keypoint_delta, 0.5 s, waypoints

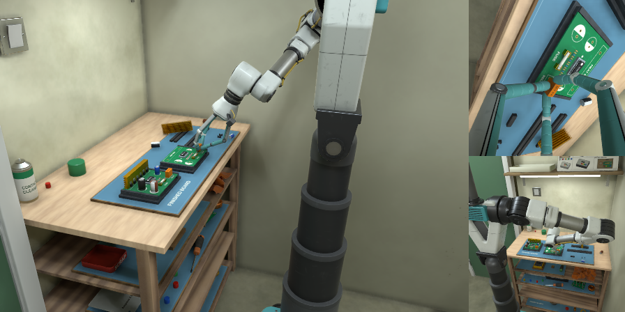R -95 519 1181, -47 87 12, -85 -48 22, 12, tips 0 0 198, 16 9 199, -16 8 198. Base. Camera 567, 1 42 91, 100 -3 0

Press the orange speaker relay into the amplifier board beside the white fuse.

R501508500513508497488495504t500509497i461487482m540488481 B500500500
